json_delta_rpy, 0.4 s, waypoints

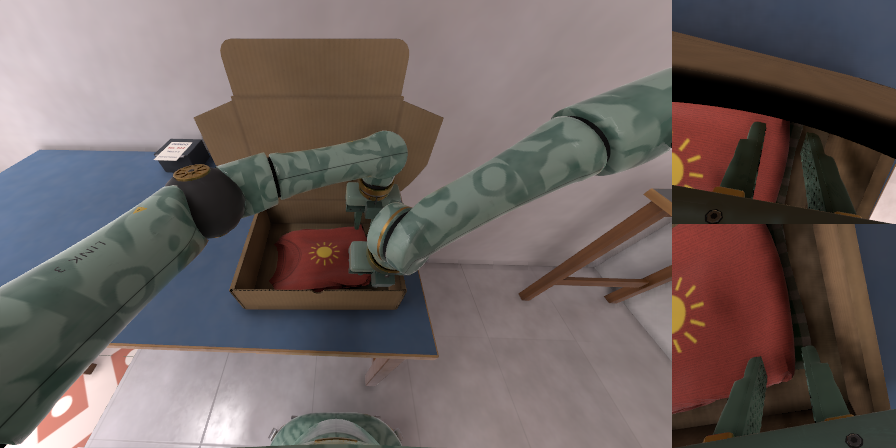R 420 -73 865, 32 6 -95, 0 -100 -6, 30. L 551 -73 864, 8 5 -100, 1 -100 -5, 30. Base. Head 0 49. Camera 179 0 1289, 66 0 -75, 0 -100 0

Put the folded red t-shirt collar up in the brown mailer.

{"right": {"position": {"x": -33.6, "y": -39.5, "z": 107.1}, "rotation": {"roll": 2.1, "pitch": 0.9, "yaw": 1.5}}, "left": {"position": {"x": -41.5, "y": 37.5, "z": 107.2}, "rotation": {"roll": -2.4, "pitch": -3.9, "yaw": 0.0}}, "base": {"forward": 0.0, "left": -0.1, "turn_left": 0.0}}
